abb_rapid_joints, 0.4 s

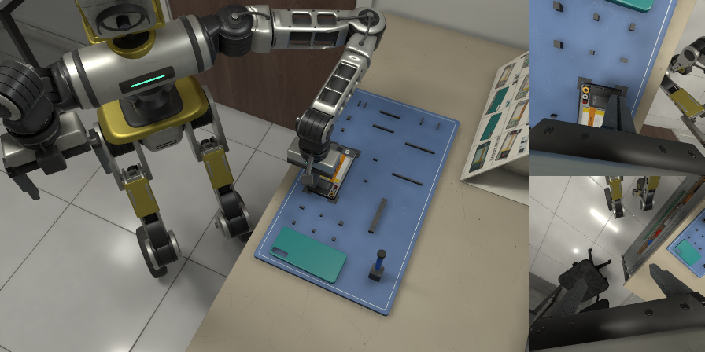R joints 155 36 -120 95 -41 101 -131, 359 -183 381, 0 0 -100, 0 100 0, 110. L joints 73 73 -82 127 -99 86 3, 337 284 37, 0 0 -100, -77 -64 0, 3. Torso joints 344. Base. Camera 910 -45 1059, -52 19 -83, 40 92 -4
T_ROB_R: MoveAbsJ [155.0,36.4,-120.4,94.5,-40.6,101.1,-131.2], vmax, fine, tool0;
T_ROB_R: g_MoveTo 110.0;
T_ROB_L: MoveAbsJ [72.6,73.5,-82.1,126.7,-99.2,86.0,2.9], vmax, fine, tool0;
T_ROB_L: g_MoveTo 2.8;
Set_torso [344.0];
Set_base [0.0,0.0,0.0];

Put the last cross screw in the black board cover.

T_ROB_L: MoveAbsJ [72.2,73.4,-82.3,126.6,-99.7,85.6,2.9], vmax, fine, tool0;
T_ROB_L: g_MoveTo 0.0;
Set_base [-0.1,0.0,0.0];
